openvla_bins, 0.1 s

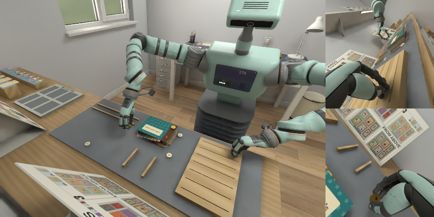R -144 69 667, -3 81 58, -40 53 -75, 14, tips 12 26 104, 20 52 105, 5 53 105. L 274 172 603, -42 76 49, 90 30 32, 0, tips 12 -43 102, 21 -40 103, 3 -35 102. Base. Camera 1345, 2 -81 -58

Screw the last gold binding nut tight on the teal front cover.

142 130 126 128 117 120 0 128 128 128 128 128 128 128 128 128 128 128 128 128 128 128 0 128 128 128 128 128 128 128 128 128 128 128 128
